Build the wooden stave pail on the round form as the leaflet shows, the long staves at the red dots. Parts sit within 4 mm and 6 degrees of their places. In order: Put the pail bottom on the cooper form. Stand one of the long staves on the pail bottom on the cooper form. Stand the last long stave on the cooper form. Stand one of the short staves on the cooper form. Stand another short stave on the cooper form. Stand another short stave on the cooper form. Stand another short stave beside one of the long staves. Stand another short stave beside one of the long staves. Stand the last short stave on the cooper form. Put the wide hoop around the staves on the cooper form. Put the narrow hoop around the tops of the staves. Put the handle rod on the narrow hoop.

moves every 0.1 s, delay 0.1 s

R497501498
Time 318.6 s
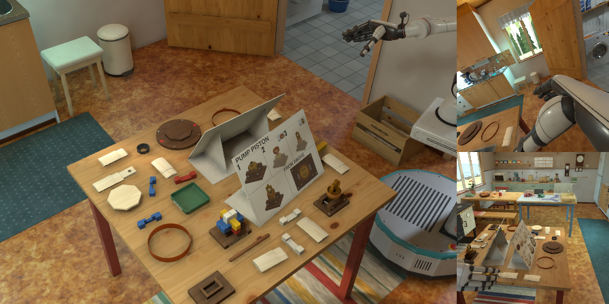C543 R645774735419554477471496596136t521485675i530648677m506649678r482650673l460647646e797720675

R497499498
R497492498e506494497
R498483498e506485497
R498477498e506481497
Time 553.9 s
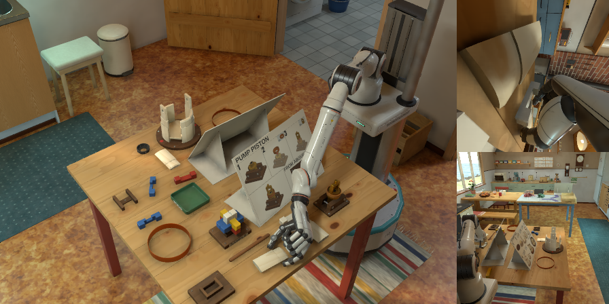C543 R547858510428552453555500416042t522523676i521611678m508562605r486557593l469555585e614757636

R500500501t501499501
hold
hold
hold
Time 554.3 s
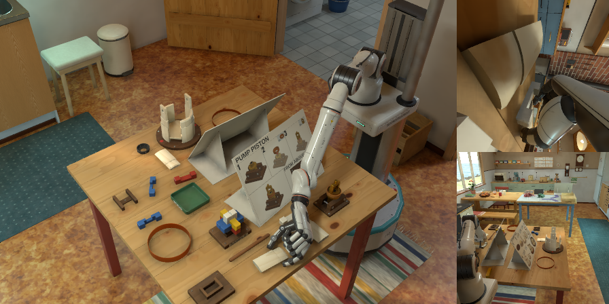C543 R547858510428551453555500416043t520522677i521611678m508562605r486557593l469555585e614757636

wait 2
Rt501503500i500499500
Rt501509500i500493500
Rt501513500i500488500
Ri500488500
Rt501500500i501500500
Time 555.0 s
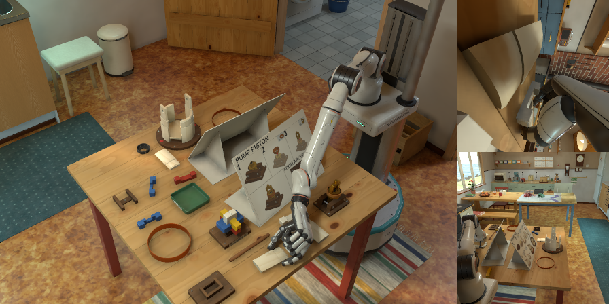C543 R547858510428551453555500416033t520529677i521605678m508562605r486557593l469555585e614757636

Rt501509498i501491498m500500499r500500499l501500499
Rt503521495i503480496m500500496r500500496l501501496
Rt503532491i503469492m500500495
Rt503530492m500500495r500500496l501501496
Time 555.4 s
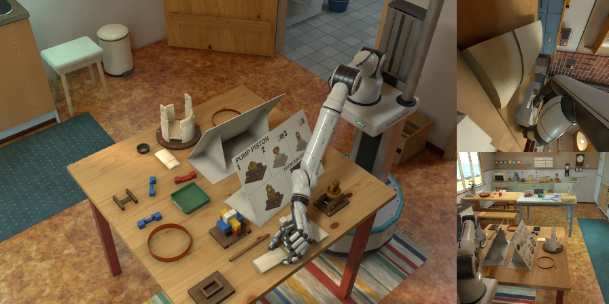C543 R547858510428551453555500416030t521532677i522603678m509562604r486557592l470555583e614757636

Rt503531492i504469492m500500496r500500496l501501496
Rm500500496r500501496
Rm500500496r500501496l500501497
Rt505519495i502482495m500500496r500501496l500501497
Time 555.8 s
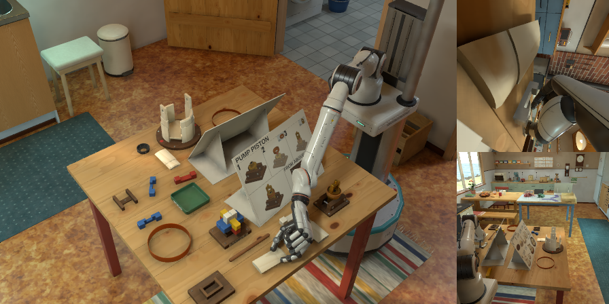C543 R547857510428551453555500416016t518540675i522594676m509562597r486557587l470557578e614756636

R500500501500500500500t505514497i502486497m500500496r500501496l500501497
Rm500500496r500501496l500501497
Rm500501497l500501497
Rm500502498r499502498l500501498
